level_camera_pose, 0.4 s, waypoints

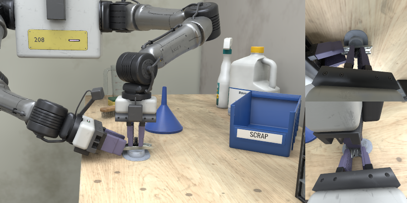R -77 251 748, 90 39 18, 20 0 -98, 26. L -35 241 757, 0 100 0, 100 0 -1, 13. Camera 277, 0 19 98, 100 -2 0
R481563437590539518520500402026 L491560439500600500600500499013

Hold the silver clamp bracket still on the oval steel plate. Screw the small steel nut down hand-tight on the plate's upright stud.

R481563437590539518520500402022 L491560439500600500600500498028
